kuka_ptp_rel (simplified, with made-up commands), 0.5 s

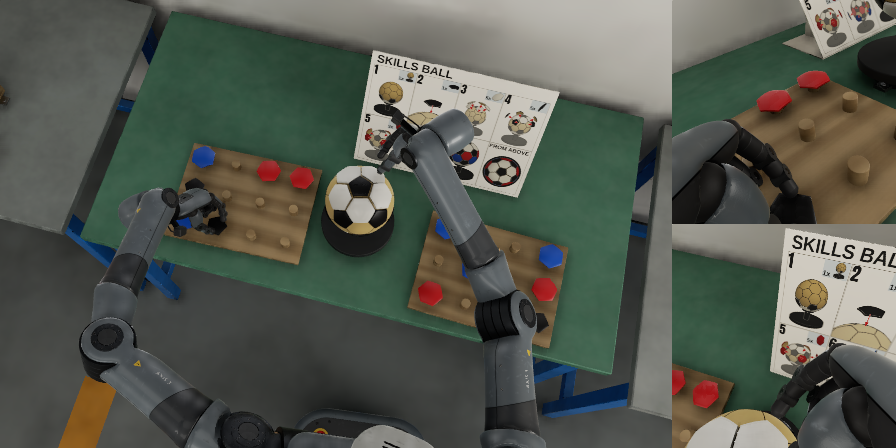R joints 75 15 -30 58 59 -92 65, 692 42 1051, -40 52 -75, 85 -9 -52, 17, tips 16 23 123, 26 70 125, 6 44 74, -13 40 67. L joints 53 79 -72 72 136 -48 -32, 581 420 830, -20 -35 -92, -93 36 7, 12, tips 17 -27 123, 25 -65 125, 6 -45 64, -14 -42 56. Torso joints 628. Base. Camera 103 66 2334, 32 4 -95, 13 -99 0

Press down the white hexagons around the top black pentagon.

R: PTP_REL {A1 -10.37, A2 8.03, A3 -9.17, A4 35.88, A5 -20.09, A6 -1.56, A7 15.56}
R: GRIP(11.2)
R: SET_thumb({thumb_x 0.7, thumb_y 6.3, thumb_z -1.0})
R: SET_index({index_x -1.0, index_y -5.9, index_z -1.2})
R: SET_ring({ring_x 0.0, ring_y 0.0, ring_z -1.2})
L: PTP_REL {A1 0.00, A2 -0.10, A3 0.02, A4 -0.18, A5 0.01, A6 -0.08, A7 -0.05}
L: GRIP(0.0)
